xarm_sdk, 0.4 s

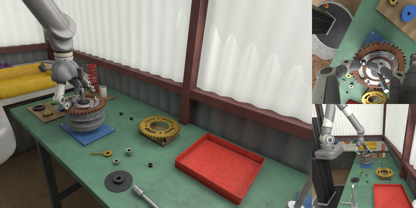R 379 163 880, 0 0 -100, 79 61 0, 14, tips 0 -20 158, 30 125 157, 0 17 160, -30 125 157. Base. Camera 140 -581 1243, 61 66 -44, 75 -66 5
arm.set_servo_cartesian([378.9, 162.9, 879.7, 179.9, -0.1, 127.5])
arm.set_gripper_position(77)
arm.move_thumb(0.0, -19.9, 157.6)
arm.move_index(30.3, 124.6, 156.8)
arm.move_middle(0.0, 17.2, 160.4)
arm.move_ring(-30.3, 124.8, 156.9)
base.move(0.0, 0.0, 0.0)

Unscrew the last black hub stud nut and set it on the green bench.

arm.set_gripper_position(0)
arm.move_thumb(0.0, -17.0, 157.7)
arm.move_index(30.3, 125.2, 157.3)
arm.move_middle(0.0, 9.3, 160.2)
arm.move_ring(-30.3, 125.0, 157.2)
base.move(-0.1, 0.0, 0.0)
